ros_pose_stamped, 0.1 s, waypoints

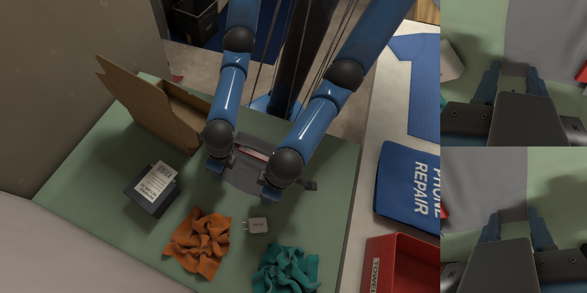R 649 -57 22, 0 1 -100, 100 2 0, 44. L 654 112 23, 0 0 -100, -100 -5 0, 43. Base. Camera 889 78 702, -41 -23 -88, -45 89 -2
right_pose: {position: {x: 0.6494, y: -0.0571, z: 0.0222}, orientation: {x: -0.701, y: -0.713, z: -0.003, w: 0.002}}
right_gripper: {position: 0.0436}
left_pose: {position: {x: 0.6542, y: 0.1121, z: 0.0234}, orientation: {x: 0.724, y: -0.690, z: 0.001, w: 0.001}}
left_gripper: {position: 0.0426}
base: {forward: 0.0000, left: 0.0000, turn_left: 0.000}

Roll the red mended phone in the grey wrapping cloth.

right_pose: {position: {x: 0.6533, y: -0.0550, z: 0.0218}, orientation: {x: -0.726, y: -0.688, z: -0.003, w: 0.002}}
right_gripper: {position: 0.0233}
left_pose: {position: {x: 0.6571, y: 0.1111, z: 0.0225}, orientation: {x: 0.722, y: -0.692, z: -0.001, w: -0.002}}
left_gripper: {position: 0.0238}
base: {forward: 0.0003, left: 0.0000, turn_left: 0.000}
